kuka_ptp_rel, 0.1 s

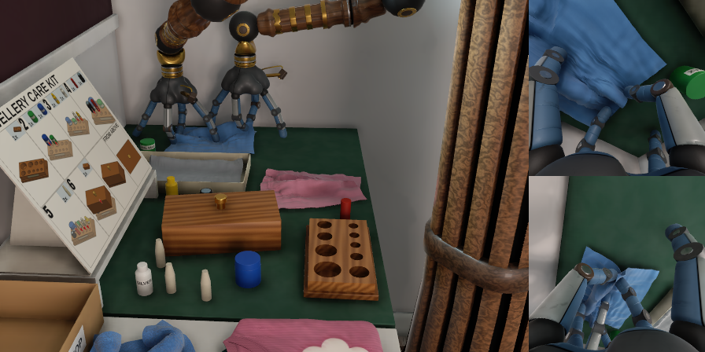R joints 6 53 -77 60 52 -81 -67, 722 69 49, 0 0 -100, -50 87 0, 0, tips 0 -12 174, 115 0 177, 0 8 173, -116 0 177. L joints 12 60 -75 26 62 -69 -28, 851 228 15, -1 1 -100, -73 68 1, 39, tips 0 30 176, 117 0 176, 0 -29 175, -124 0 174. Torso joints 505. Base. Camera -606 882 652, 75 -49 -44, -55 -83 -1

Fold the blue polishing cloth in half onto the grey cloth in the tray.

L: PTP_REL {A1 -0.03, A2 0.01, A3 0.01, A4 -0.06, A5 0.01, A6 0.01, A7 -0.03}
L: GRIP(22.7)
L: SET_middle({middle_x 0.0, middle_y 0.9, middle_z -0.8})
